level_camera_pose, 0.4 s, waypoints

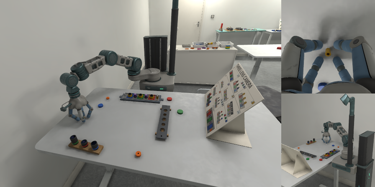R -403 546 656, 0 100 0, -40 0 91, 41, tips 0 -30 157, 30 0 158, 0 30 158, -30 0 158. Base. Camera 568, -3 52 86, 100 7 0
R399637414500600500460500591041t500500500i500500500m500500500r500500500 B500500500

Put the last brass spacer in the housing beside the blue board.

R399637414500600500460500591015t500513500i486500500m500486500r513500500
